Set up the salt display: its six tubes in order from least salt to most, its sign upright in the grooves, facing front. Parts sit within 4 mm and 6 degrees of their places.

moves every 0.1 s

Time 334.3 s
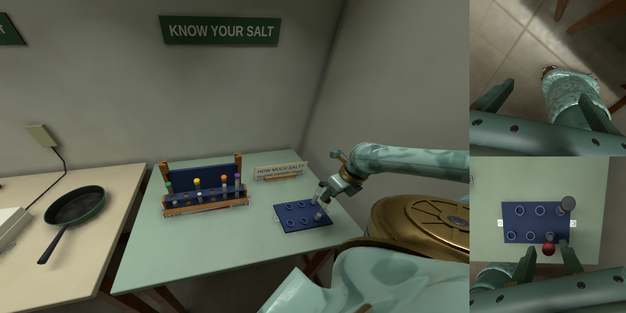C537 R582622342492598518592500540040e622538276 L416671233500600499579501561110e450623170 E462537

R501521500e500509506
R500513499
R500506499
hold
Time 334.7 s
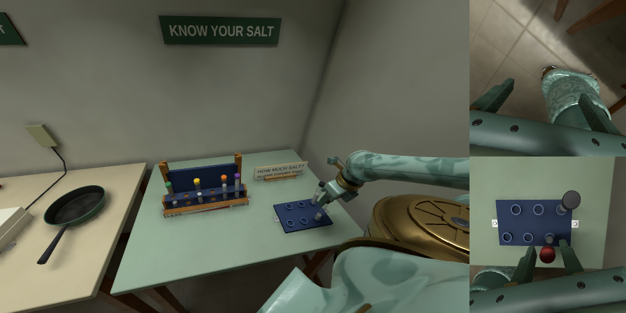C537 R582627342492598519591500540040e622541278 L416671233500600499579501561110e450623170 E462537

hold
R500500500500500500478
hold
hold
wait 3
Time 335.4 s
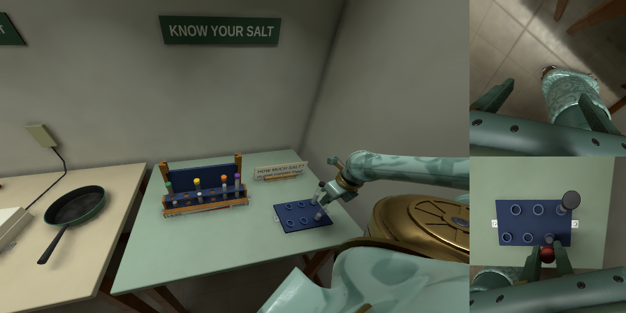C537 R582628342492598519591500540022e621541278 L416671233500600499579501561110e450623170 E462537

R500493499
R499485500
R496475501
R491467503e500493496
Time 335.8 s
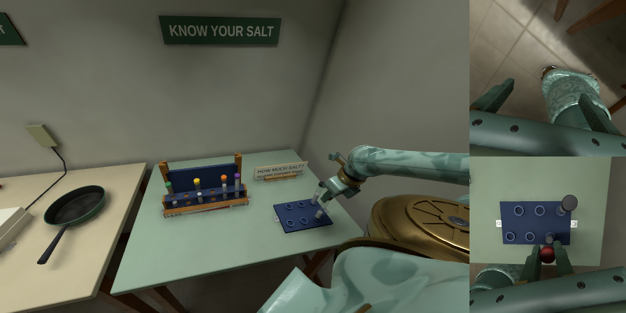C537 R581621342492598519592500540022e621538276 L416671233500600499579501561110e449623170 E462537

R477469508e498496510
R463475514e495499527
R454483518e491503539
R450488519e487507545
